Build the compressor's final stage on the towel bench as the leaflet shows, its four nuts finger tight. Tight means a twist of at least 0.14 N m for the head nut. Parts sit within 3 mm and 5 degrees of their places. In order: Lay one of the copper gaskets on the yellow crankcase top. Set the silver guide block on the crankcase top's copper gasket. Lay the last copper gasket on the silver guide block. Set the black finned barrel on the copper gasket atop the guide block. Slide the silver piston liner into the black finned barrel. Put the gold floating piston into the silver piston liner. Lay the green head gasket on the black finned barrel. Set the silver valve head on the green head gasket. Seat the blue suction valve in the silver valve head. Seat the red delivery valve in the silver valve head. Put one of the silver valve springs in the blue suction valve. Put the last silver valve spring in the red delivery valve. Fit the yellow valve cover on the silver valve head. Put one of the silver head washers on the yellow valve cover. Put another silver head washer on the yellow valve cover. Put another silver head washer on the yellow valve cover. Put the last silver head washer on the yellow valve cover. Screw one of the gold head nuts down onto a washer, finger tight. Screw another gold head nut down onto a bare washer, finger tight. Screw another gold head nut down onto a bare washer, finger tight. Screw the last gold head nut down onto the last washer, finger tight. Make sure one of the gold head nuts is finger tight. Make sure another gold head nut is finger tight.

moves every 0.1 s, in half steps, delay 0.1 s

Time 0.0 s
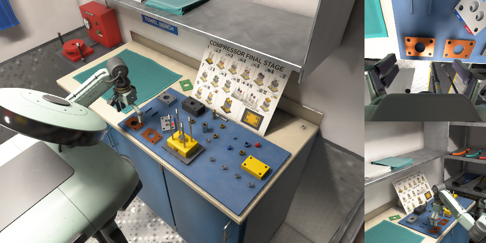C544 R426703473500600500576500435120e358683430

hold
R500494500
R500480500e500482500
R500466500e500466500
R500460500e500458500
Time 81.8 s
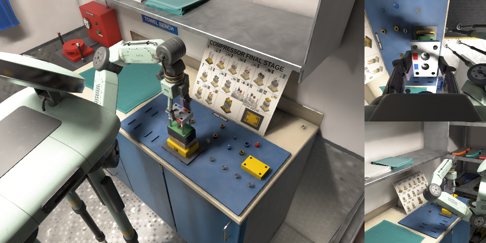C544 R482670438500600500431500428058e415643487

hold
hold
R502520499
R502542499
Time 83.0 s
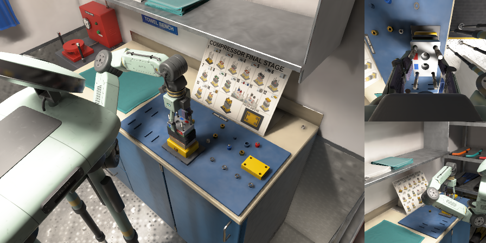C544 R482684438500600500431500428065e414648490

hold
hold
hold
R500472500
R502444499
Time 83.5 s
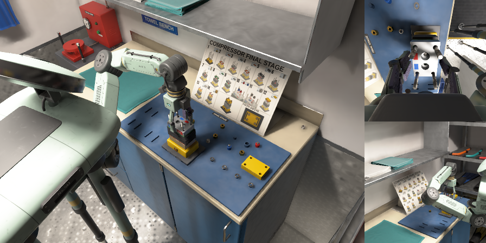C544 R482682438500600500431500428068e414647490

R501434497
R503440495
R517454486500496500500e529480485
R530474474501494502497e550490486
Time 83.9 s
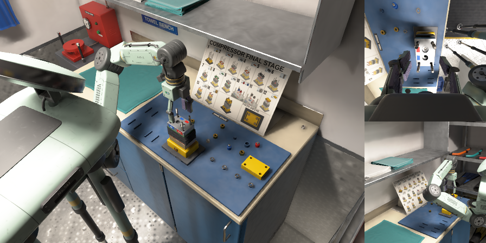C544 R484669436500600500432500427068e418642487

R544490467501492502507e565496486
R553504467500492500490e572508488
R554516471499492498500e563510489
R554526477499492498483
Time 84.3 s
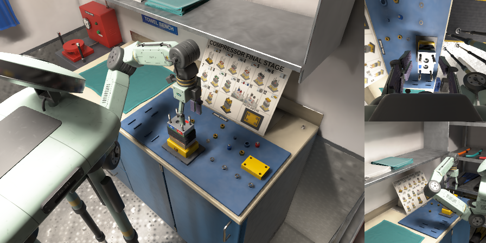C544 R494669429499600500436500423058e432643484

R560542479499492498500
R567558481499492498485e555522493
R570568482499490498500e557530495
R568572483499490498486e552528492
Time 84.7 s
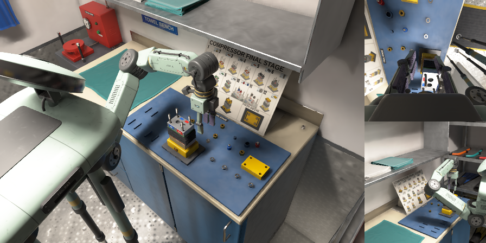C544 R509680425499600500442500419037e444647481

R567574485499490498500e549526489
R563568487499492498500e545524488
R553556490501494497500
R537540492501496497500
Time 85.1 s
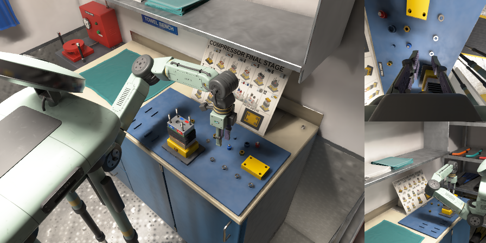C544 R522695422499600500447500415030e455652478

R518522497499498498500
hold
hold
R500500500
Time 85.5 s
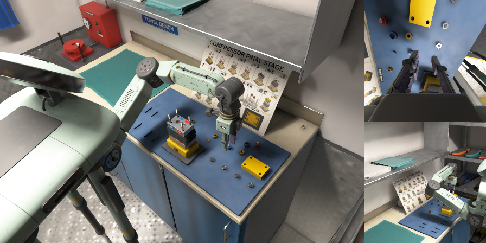C544 R525698421500600500448500415030e456653478

hold
R500500500 B508505500
B521514500
B532521500
B535524500
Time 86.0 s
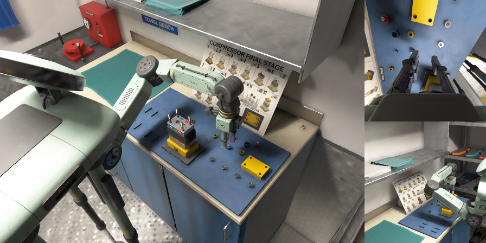C544 R524698428500600501447500415030e456653487

B530520500
B518512500
hold
hold
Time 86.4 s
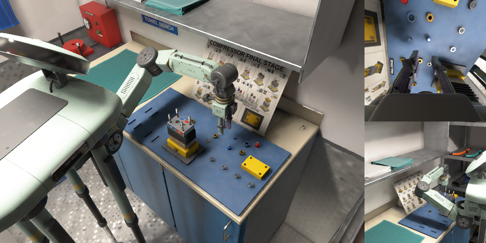C544 R523698442500600500448500415030e455653498

hold
hold
hold
hold
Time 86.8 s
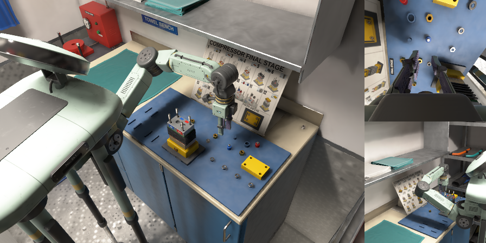C544 R523698441500600500448500415030e455653498

hold
R512510486500498500500
R525520471500494500500
R527522466500494500500
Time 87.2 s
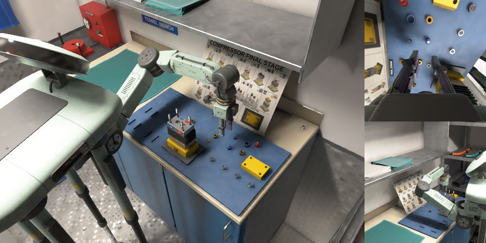C544 R526700438500600500449500414030e458654496

R521518473500496500500
R512510486500496500500
R505502496
hold
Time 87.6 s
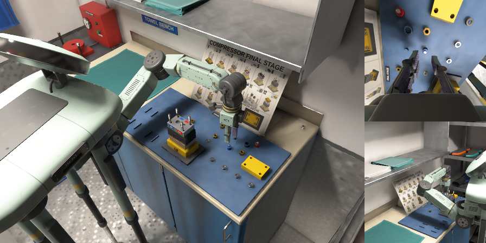C544 R529702434499600500452500412030e462655493

hold
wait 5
R497500499
hold
R500500500
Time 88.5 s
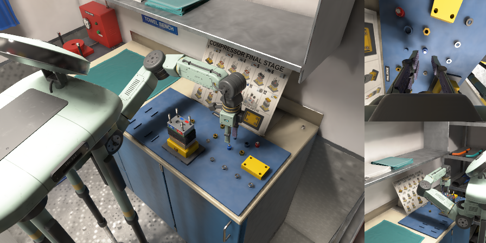C544 R529702434500600500452500413030e462655493

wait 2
R500526500e499506504
R503552501e500516508
R503554501
R501542502
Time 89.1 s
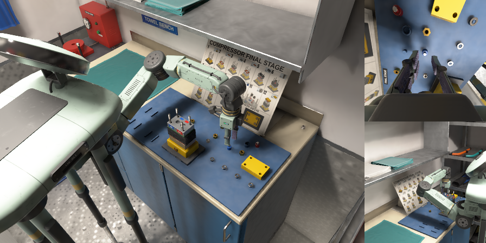C544 R529709434499600500452500412030e462658494

R500534500
R500530500
R500518500
hold
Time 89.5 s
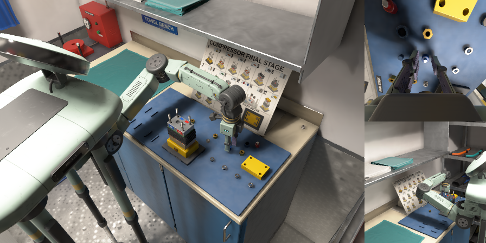C544 R529717434499600500452500413030e463661495

hold
R500500500499500498479
hold
hold
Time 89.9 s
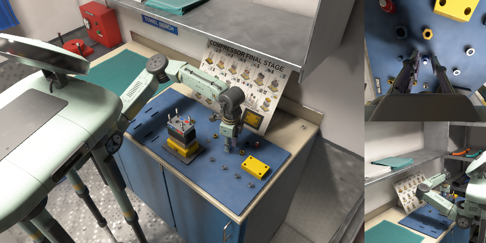C544 R529717434500600500452500413022e463661496

hold
hold
hold
hold
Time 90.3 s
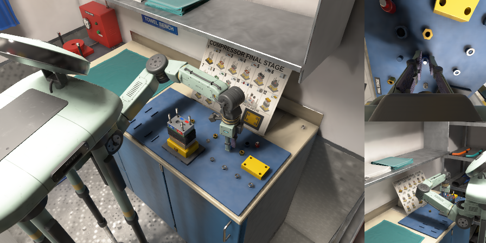C544 R529717434500600500452500413016e463661496

hold
R498472501
R492442502500498500500e489468493
R477424507501492502500e484474501
R464412511501488502500e480484508
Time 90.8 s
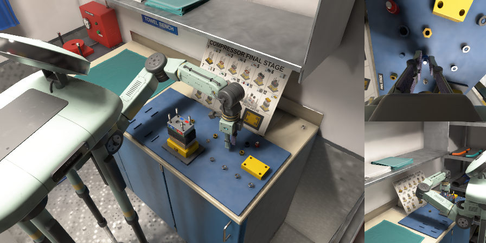C544 R527709435500600500453500412016e460657496

R456412514500484500500
R452414513500482500500
R447416512501482502500
R446416515501482502500
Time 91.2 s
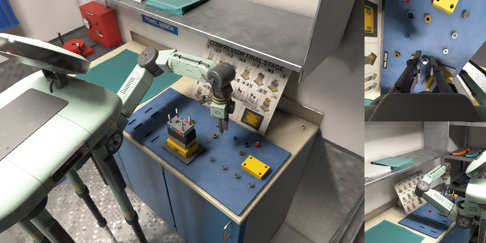C544 R517689438501600500464500407016e452650498

R443420513501480502500e452456500
R438424511501480502500e451460503
R430432509501480502500e464486511
R423444507499478503500e463494516
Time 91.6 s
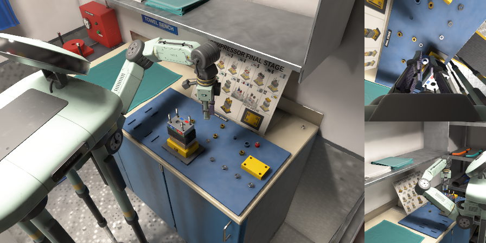C544 R504672440501600501478501402016e443644499

R413462502499478503500
R409480497501480502500
R423494495501484502500
R442500495501488502500
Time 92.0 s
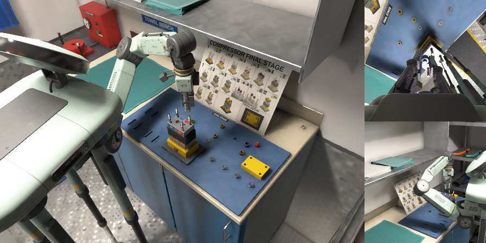C544 R486665440501600501493501400016e430641503

R472502498
R491502499
hold
hold
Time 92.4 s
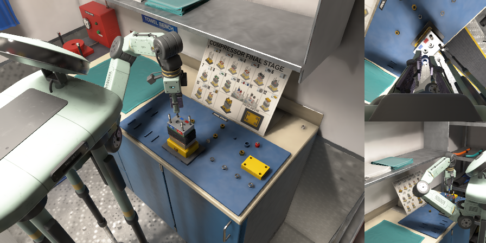C544 R480665440500600501497501400016e428641503

hold
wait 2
R496522499498500501500
R494544500
R498554501
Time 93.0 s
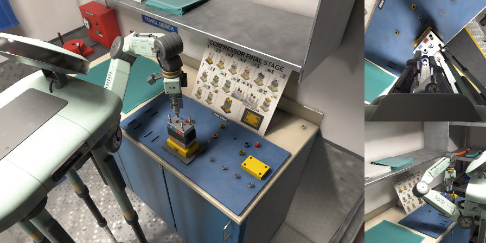C544 R480668440500600500497500400016e428644505

R500554500
R499538498
R500522500
R500514500
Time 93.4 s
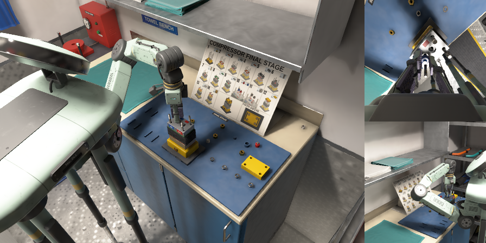C544 R480678440500600500497500400016e428648507

R498512501e494500500
R500508500
R500502500
hold
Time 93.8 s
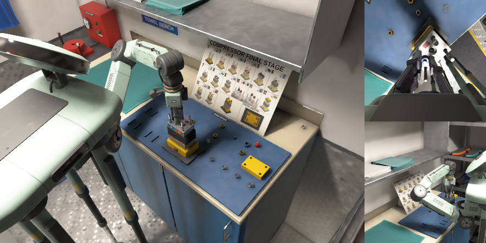C544 R480680440500600500497500400016e427648508

hold
hold
R500500500500500500514
R500500500500500500505
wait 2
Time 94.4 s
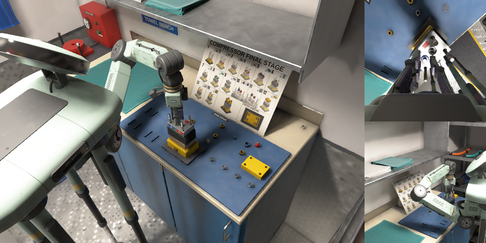C544 R479680439500600500497500400028e427648507

hold
hold
hold
hold
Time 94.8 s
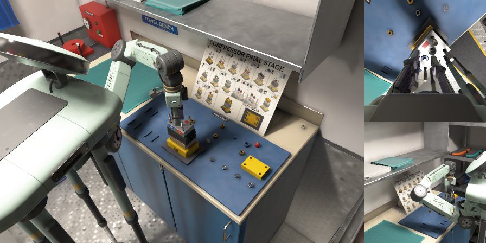C544 R480680440500600500497500400021e427648508

hold
hold
R500470500
R502440499
R506434498
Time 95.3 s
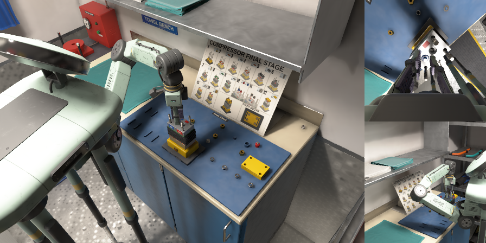C544 R480676440500600500497500400021e427645506

R516444497
R544464493500504500500
R574486487500508500504
R593510483502508499500e565492467
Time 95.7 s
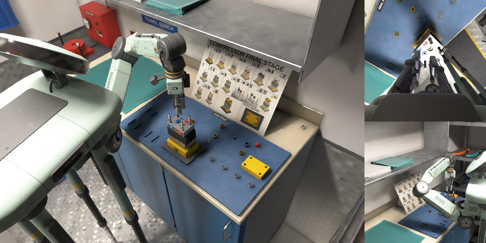C544 R486665439500600499495499400021e435641501

R597532482502508499503e566500469
R593548483499508498500e564514476
R589562485499508498500e564526482
R586572486499508498500e560532483
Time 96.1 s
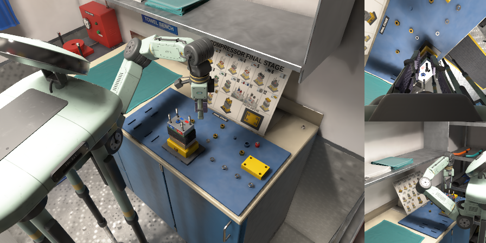C544 R507673435499600500489500401024e450644495

R581574485501508497503e555532483
R580572488501508497500e555534481
R585570490499508498504e554538479
R593562496499508498500e556538472
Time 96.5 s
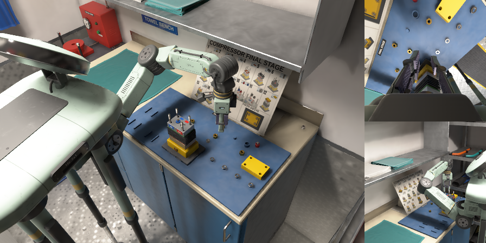C544 R525689432499600500483500401028e463651490

R595550502499506496500e555536468
R597540508501506496500e553528461
R596532512501506497500
R583526510501506497500
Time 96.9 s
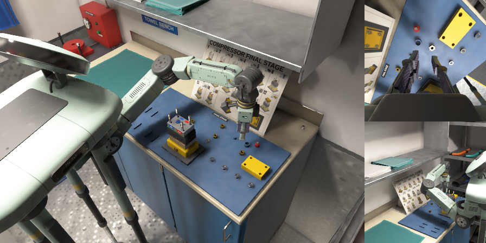C544 R546699434499600500478500402030e475658481

R559522509
R531512507
R509504503
hold
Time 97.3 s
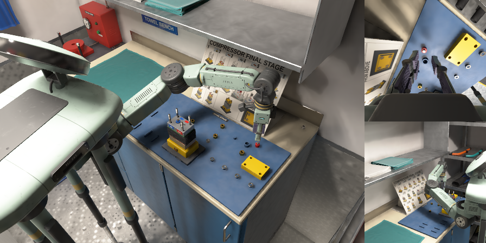C544 R557702435499600500476500403030e479661476

hold
hold
hold
hold
R504526501
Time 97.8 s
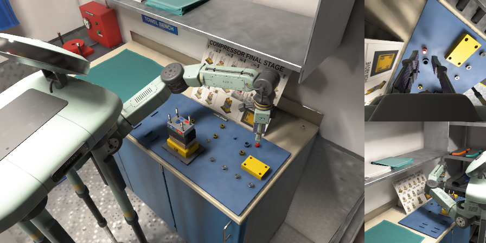C544 R557702435500600500476500403030e479661477

R505550503e501520510
R503552503e500520513
R501540502e501518510
R500534500e500516508
